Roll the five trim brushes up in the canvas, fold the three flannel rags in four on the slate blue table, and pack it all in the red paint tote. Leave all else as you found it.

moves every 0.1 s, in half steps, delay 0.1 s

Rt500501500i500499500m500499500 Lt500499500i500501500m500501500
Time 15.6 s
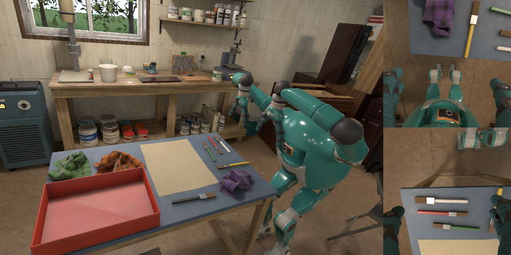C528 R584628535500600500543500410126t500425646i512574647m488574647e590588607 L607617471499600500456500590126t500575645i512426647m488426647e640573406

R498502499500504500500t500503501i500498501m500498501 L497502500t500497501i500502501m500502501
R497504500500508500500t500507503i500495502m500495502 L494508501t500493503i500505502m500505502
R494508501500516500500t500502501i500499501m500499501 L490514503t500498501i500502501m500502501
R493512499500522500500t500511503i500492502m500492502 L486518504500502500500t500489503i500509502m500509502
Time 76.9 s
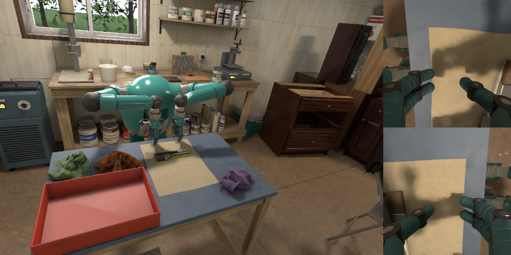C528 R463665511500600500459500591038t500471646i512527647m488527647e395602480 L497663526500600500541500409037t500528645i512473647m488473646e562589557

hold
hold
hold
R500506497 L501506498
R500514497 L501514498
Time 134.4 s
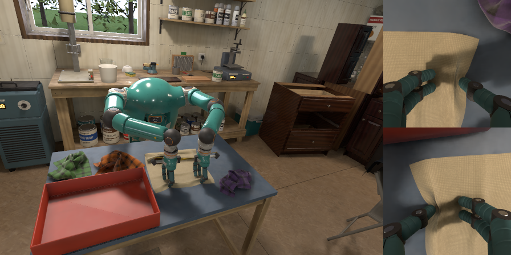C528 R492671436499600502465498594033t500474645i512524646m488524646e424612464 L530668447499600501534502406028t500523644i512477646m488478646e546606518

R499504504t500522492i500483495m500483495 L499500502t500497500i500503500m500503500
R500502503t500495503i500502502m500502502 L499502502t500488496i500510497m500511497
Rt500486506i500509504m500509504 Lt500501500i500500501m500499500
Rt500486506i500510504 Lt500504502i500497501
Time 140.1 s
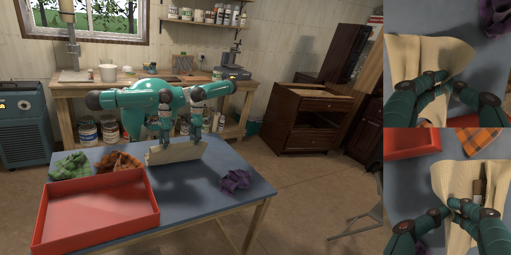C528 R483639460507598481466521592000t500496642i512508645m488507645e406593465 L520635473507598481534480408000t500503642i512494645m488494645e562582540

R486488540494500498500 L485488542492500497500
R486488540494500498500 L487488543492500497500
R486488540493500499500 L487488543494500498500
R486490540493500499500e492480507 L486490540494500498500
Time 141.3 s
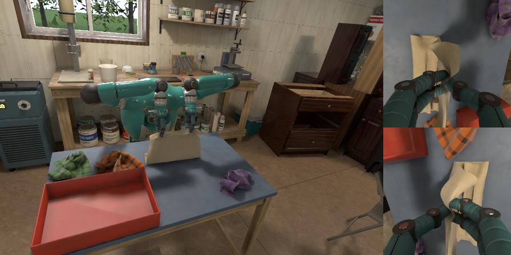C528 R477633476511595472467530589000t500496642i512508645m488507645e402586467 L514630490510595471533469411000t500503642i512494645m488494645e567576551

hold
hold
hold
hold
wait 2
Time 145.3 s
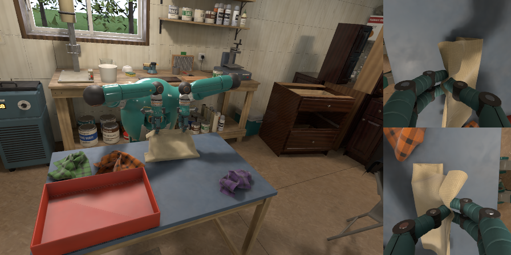C528 R467646503506599485466516593000t500496642i512508645m488507645e405589467 L505645515506599484534483407000t500503642i512494645m488494645e569578552

R494536513506500502500 L495534516506500502500
R496536512508500503500 L496536515506500502500
R496536512508500503500 L497536510508500503500
R497538508506500502500 L498538509508500503500
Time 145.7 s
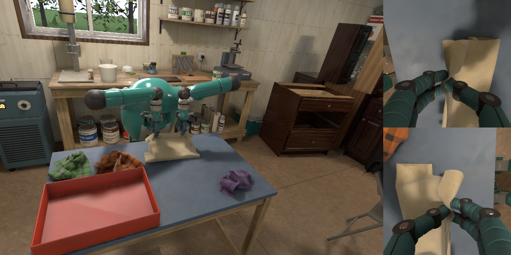C528 R466653505504599489466512593000t500496642i512508645m488507645e406592465 L504652518504599488534487407000t500503642i512494645m488494645e569579550

R499538504506500502500e501520493 L498538506506500502500
R500538500506500502500e499518494 L499538502506500502500
R500538497508500503500 L501538498508500503500
R502538491509500502500 L503538492508500503500
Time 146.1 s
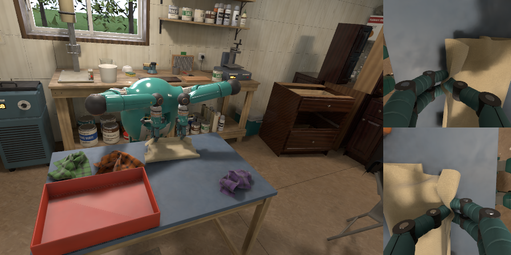C528 R466661506502600494465507594000t500496642i512508645m488507645e407597464 L503660519502600494534493406000t500503642i512494645m488494645e569584547

R504536488509500502500 L504536488509500502500t500486492
R503528487506500502500 L504528488509500502500
R502520491506500502500 L503518492
L502510497502500501500
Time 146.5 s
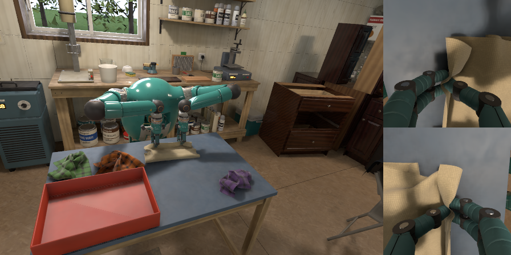C528 R467669504500600500465500594000t500496642i512508645m488507645e405604463 L504667517500600500534500406000t500503642i512494645m488494645e570590544

hold
R500500500
hold
Rt500513493i500487494m500487494 Lt500488494i500512495m500513494
Rt500510496i500489496m500490496 Lt500492496i500509496m500509496
R499498502t500508496i500490496m500491496 L500498503t500494498i500507497m500508497
R499498504t500504498i500494497m500494497 L499498504t500497499i500504498m500505498
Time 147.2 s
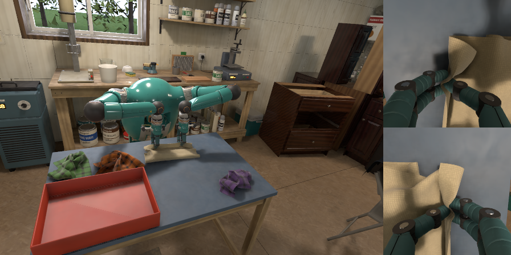C528 R467669504500600500465500594000t500496642i512508645m488507645e405604462 L504668517500600500534500406000t500504642i512494645m488493645e570590543

R498498506t500496501i500501499m500501500 L499498504t500505502i500497500m500498500
Rt500489503i500507501m500507501 L499498504t500512503i500492501m500492501
R498498503t500489503 L499498504t500511503m500493501
R498496506t500489502i500509501m500509501 L498496503t500511502i500491501m500491501
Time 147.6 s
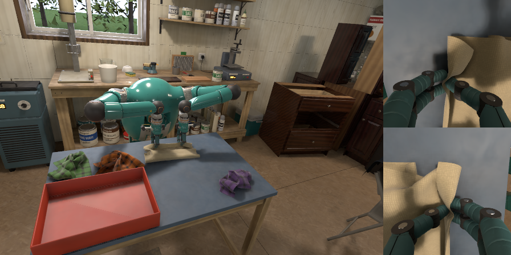C528 R466669505500600500465500594000t500492643i512509645m488509645e405604463 L504667518500600500534500406000t500508644i512491645m488491646e570590544

R498494506t500495501i500505501m500505501 L496496505t500506501i500495501m500495501e499492502
R499494504t500494500i500506500m500506500 L498494506t500506500i500494500m500494500e498490503
R499494504 L499494504i500496500e499490504
R500492503t500494500i500506500m500506500 L499492502t500506500i500494500m500494500e500494503
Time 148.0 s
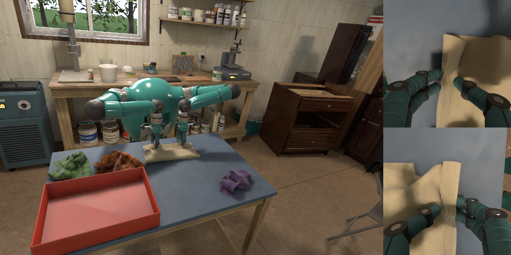C528 R466668506500600500465500594019t500481646i512517647m488517647e406603463 L503666519500600500534500406019t500519645i512483646m488483647e570588544

R500486500t500497500i500504500m500504500 L500486500t500504500m500496500
R500480500t500495500i500506500m500506500 L500480500t500506500i500494500m500494500
R500478500i500504500 L500478500t500504500i500496500
R501476498t500494500i500506500m500506500 L500476500t500505500i500494500m500494500
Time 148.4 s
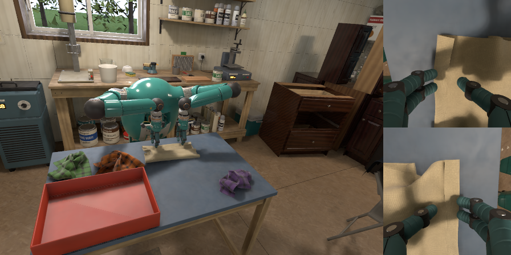C528 R466665506500600500465500594030t500476645i512523647m488523646e405601463 L503663519500600500534500406031t500525645i512477647m488477647e570587545

R501476498t500496500i500504500m500504500 L500476497i500496500
R501474498t500494500i500506500m500506500 L501474496t500505500i500495500m500494500
R502474494t500496500i500504500m500504500 L501474493m500496500
R505480491498500499500t500495500i500505500m500505500 L502480491t500506500i500495500m500495500
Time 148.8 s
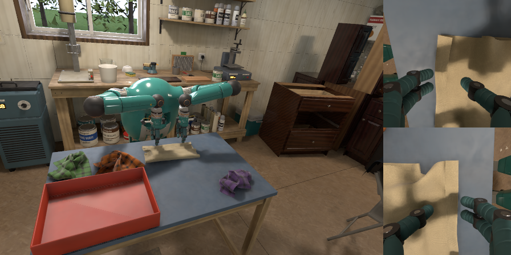C528 R466659506500600500465500594042t500470645i512529647m488529647e405598464 L503658518500600500534500406042t500530645i512471647m488471647e570585547

R507486488 L503486487498500499500t500504500
R507490488496500499500t500495500i500506500m500506500 L502490484496500499500t500506500i500494500m500495500
R506494487496500499500i500504500m500504500 L501494486496500499500t500504500i500496500
R507496485496500499500t500494500i500506500m500506500 L501494483496500499500t500505500i500494500m500494500
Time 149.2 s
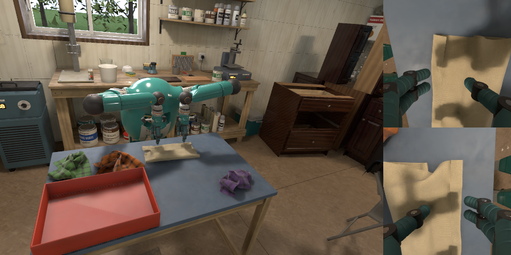C528 R467656503501600499465501594052t500465645i512534647m488534647e404597464 L504655516501600498534498406053t500536645i512466647m488466647e569583547

R509496482496500499500t500496500i500504500m500504500 L501494480494500498500i500496500m500496500
R511494480494500498500t500494500i500506500m500506500 L502496478494500498500t500506500i500494500m500494500
R509494482494500498500t500496500i500504500m500504500 L502496478496500499500t500504500i500496500m500496500
R511494483494500498500t500494500i500506500m500506500e499490502 L502496478496500499500t500506500i500494500m500494500
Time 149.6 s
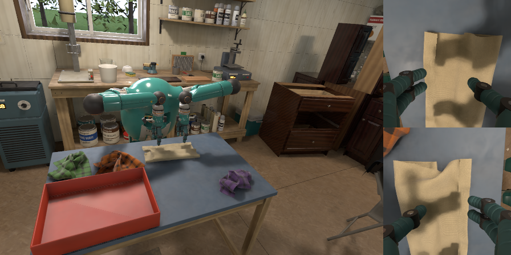C528 R469655500502600495465505594063t500459645i512540647m488540647e405596464 L504653512502600495534494406063t500541645i512460647m488461647e569583546

R512496482t500496500i500504500m500504500 L502494478494500498500t500503500i500496500m500496500
R511496480496500499500t500495500i500506500m500506500 L502494478495500496500t500506500i500494500m500494500e492490497
R509496482494500498500i500504500m500504500 L502496478495500496500t500504500i500496500m500496500
R509494482494500498500t500494500i500505500m500506500 L502496478496500499500t500506500i500494500m500494500
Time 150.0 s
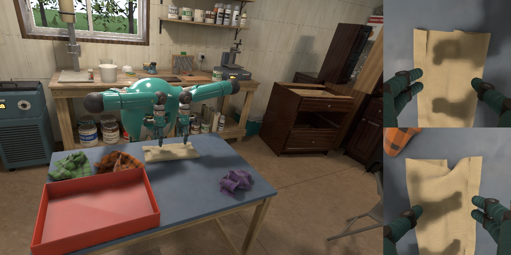C528 R472654496503600492465509593075t500453646i512546647m488545647e405595464 L505652507503600491534491406075t500546645i512455647m488455647e567582545

R511494480494500498500t500496500m500504500 L503496480496500499500t500503500i500496500m500496500
R511494480t500494500i500506500m500505500 L503496480494500498500t500505500i500494500m500494500
R511494480496500499500t500497500i500503500m500503500 L502494478494500498500t500503500i500497500m500497500
R511496480494500498500t500495500i500506500m500506500 L502494478496500499500t500506500i500494500m500494500
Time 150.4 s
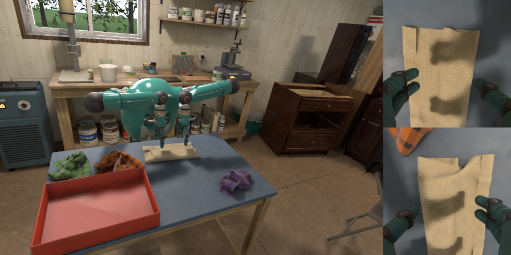C528 R474652491504599488466513593088t500447646i512552647m488552647e405595465 L505651502505599487534486407088t500553646i512448647m488448647e566582544

R511496483494500498500t500498500i500503500m500503500 L502496478496500499500t500503500i500497500m500497500
R508496486t500495500i500505500m500505500 L502496481496500499500t500505500i500495500m500495500
R506496489498500499500m500503500 L501498488i500497500
R502500494498500499500 L499498494498500499500
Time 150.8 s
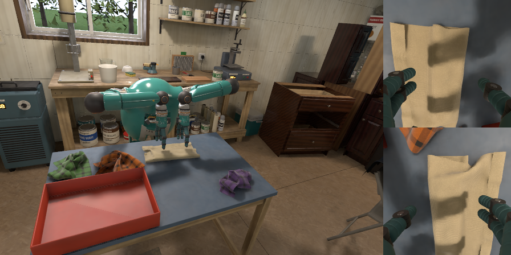C528 R476652487505599485466516593095t500444646i512556647m488556647e406595465 L506650498506599485534484407096t500557646i512444647m488444647e566582543

R501500498t500499500 L500500497
hold
hold
R502512497506502502500t500501500i500499500m500499500 L502512497506500502500t500499500i500501500m500501500
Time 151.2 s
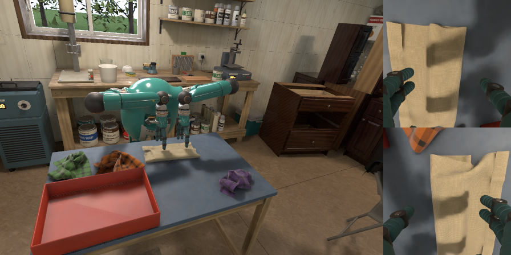C528 R477651487506599484466517592100t500441646i512558647m488558647e406595465 L506650497506598484534483407100t500559646i512442647m488442647e565582543

R503526492513502506500t500502500i500498500m500498500 L502526491513502506500t500498500i500502500m500502500
R507542485521502506500t500506500i500497500m500497500 L503542487522504507500t500494500
R506550482525504507500t500501500i500499500m500499500e501530493 L502550484524504509500t500499500
R504544488516504505500t500505500i500496500m500496500e504522495 L501544488516502505500t500496500i500503500m500503500
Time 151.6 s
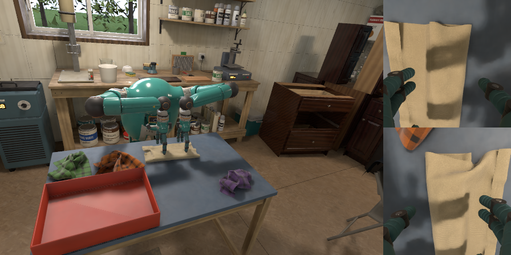C528 R478659484501600498467502594094t500444646i512556647m488556647e406601463 L506658494501600498532498405095t500555646i512444647m488443647e565588538

R501532496t500498500i500500499m500501500e502518497 L501532496t500502500i500499500m500499500
R499526502500500500500i500501500m500501500 L502526501i500499500m500500499
R499524502i500502500 L500524503i500499500e500506497
R500522500t500499500 L500522500
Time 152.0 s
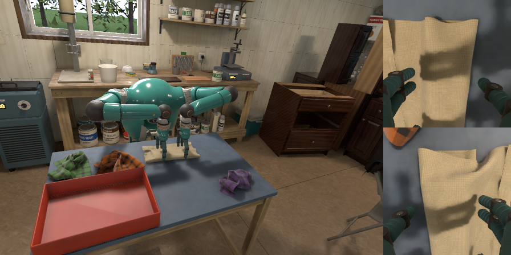C528 R478665484500600500468500595095t500443646i512556647m488556647e407604463 L507664494500600500532500405096t500557646i512444647m488444647e565591537

R500524500 L498524499
R500520500 L500522500
R500514500 L500514500
L500506500
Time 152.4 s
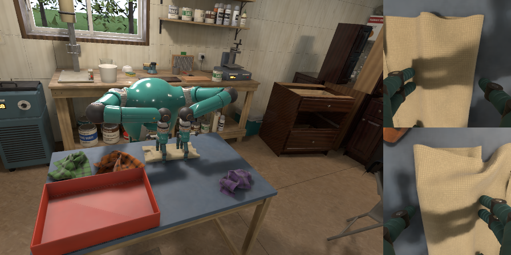C528 R478670484500600500468500595096t500443646i512556647m488556647e407606462 L507669494500600500532500405096t500557646i512444647m488444646e565593536

R500502500
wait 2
Rt500501500 Lt500499500m500502501
Rt500505500i500497500m500498500 Li500502500m500501501
Rt500504500 Lt500496500i500503500m500504501
Rt500502500i500498500m500499500 Lt500498500i500499500m500501500
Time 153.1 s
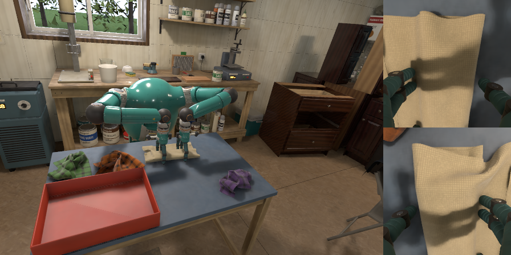C528 R478670484500600500468500595092t500445646i512555647m488555647e407606462 L506669494500600500532500405095t500556646i512445647m488445647e564593536

Rt500504500i500496500m500496500 Lt500497500i500501500m500503500
Rt500498500i500499500m500499500 Lt500499500i500503500
Rt500503500i500496500m500496500 Lt500499500i500502500
Rt500499500i500499500m500499500 Lt500494500i500505500m500505500
Rt500502500i500497500m500497500 Lt500496500m500503500
Rm500497500 Lt500498500i500502500
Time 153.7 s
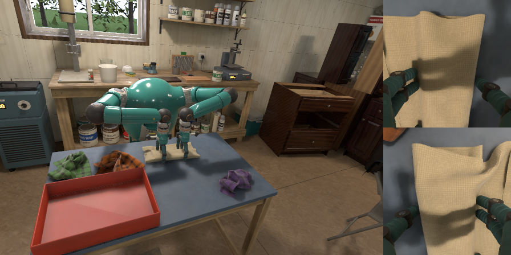C528 R478670484500600500468500595086t500448646i512551647m488552647e407606462 L506669494500600500532500405084t500551646i512449647m488450647e565593536

Rt500502500i500497500m500498500 Li500502500
Rt500506500i500494500m500495500 Li500502500m500502500
Rt500501500i500499500m500499500 Lt500495500i500505500m500506500
Rt500504500i500496500m500496500 Lt500499500i500501500m500501500
Rt500501500i500499500m500498500 Lt500498500i500502500m500501500
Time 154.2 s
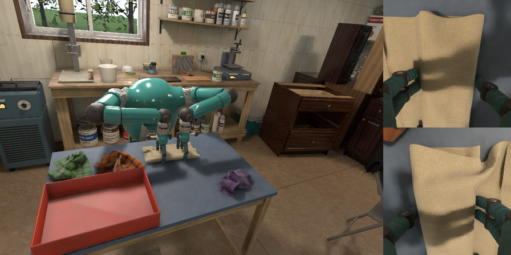C528 R478670484500600500468500595078t500452646i512547647m488548647e407606462 L506669494500600500532500405080t500549646i512452647m488453647e565593536

Ri500497500 Lt500498500i500502500m500502500
Rt500505500i500494500m500495500 Lt500494500i500505500m500506500
Rt500509500i500491500m500491500 Lt500490500i500508500m500509500
Rt500509500i500491500m500491500 Lt500491499i500508499m500508499
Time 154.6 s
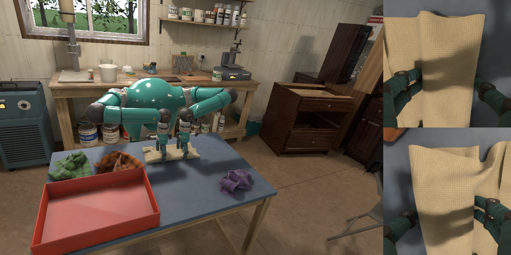C528 R478670484500600500468500595072t500455646i512543647m488544647e407606462 L506669494500600500532500405071t500544646i512456647m488457647e565593536

Rt500509499i500491499m500491499 Lt500492499i500508499m500508499
Rm500492499 Lt500494499i500507499m500506499
Rt500507499 Lt500496500i500504500m500503500
Rt500508499i500492499 Lt500499500i500501500m500500501
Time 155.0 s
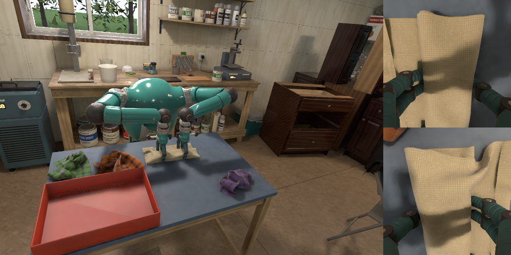C528 R478670484500600500468500595065t500458646i512540646m488541647e407606462 L506669494500600500532500405060t500539645i512461646m488463646e565593536

Rt500510499i500491499m500491499 Li500501501
Lt500499500i500505500m500503500
Rt500511498m500490499 Lt500495500i500503500
Ri500491499 Lt500491499i500506499m500506499
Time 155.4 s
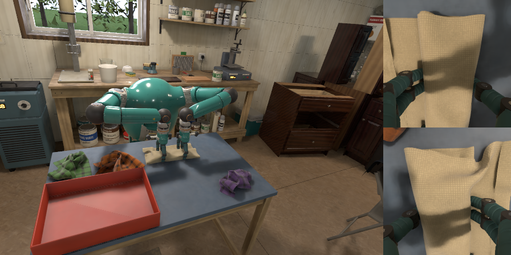C528 R478670484500600500468500595064t500458646i512539646m488540646e407606462 L506669494500600500532500405063t500541645i512460647m488462647e565593536

Rt500511499 Lt500487498i500509499m500508499
hold
Lm500508499
hold
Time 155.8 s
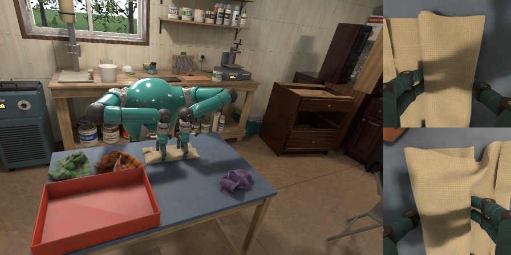C528 R478670484500600500468500595065t500458645i512539646m488540647e407606462 L506669494500600500532500405060t500539645i512462646m488463647e565593536

hold
R500496500 L500498500
R500494500 L500496500
R500490500 L500492500
R500486500 L500488500
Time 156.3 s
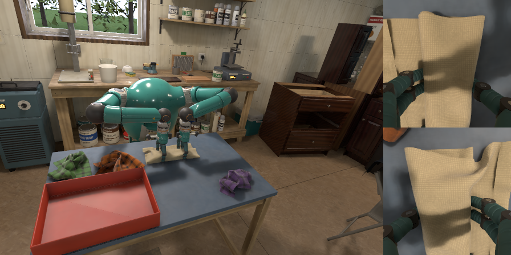C528 R478669484500600500468500595065t500458645i512539646m488540647e407606462 L506668494500600500532500405060t500539645i512462646m488463647e565593536

R500484500 L500484500
R500486500t500510499i500492500m500491500 L500484500t500489499i500508499m500508499
R501482498t500509499i500493500m500491500 L501480498t500490499i500508499m500508499
R502474494t500509498i500492499m500491499 L502474494t500490499m500509499
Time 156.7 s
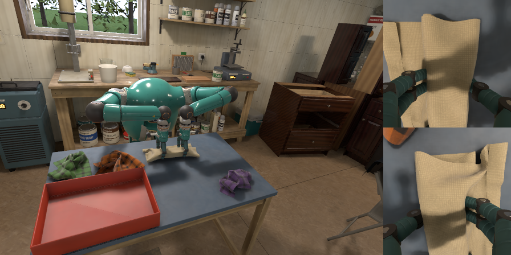C528 R478665484500600500468500595045t500468645i512530646m488530646e407604462 L507664494500600500532500405053t500535645i512465646m488465646e565591537

R502468491t500509499i500492499m500492499 L502468491i500508499
R504464488t500509499i500492499m500492499 L504464488
R504462488 L506462487
R506462487t500508498i500492499m500492499 L504462485
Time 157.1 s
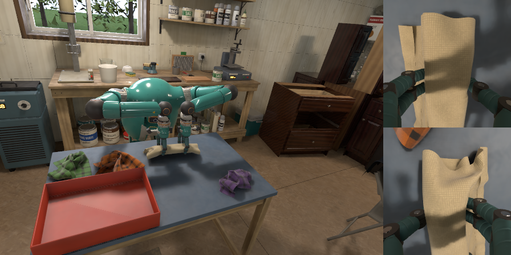C528 R479659482500600500468500595038t500471645i512526646m488527646e407602463 L507658492500600500532500405054t500536645i512464646m488465647e564589537

R505464484t500507499i500494499m500494499 L505464484
R506466479t500505499i500495499m500495499 L506466479
R507470475i500498500 L507470475t500491498i500508499m500508499
R508474473e505486504 L510476472t500493499i500507500m500507500
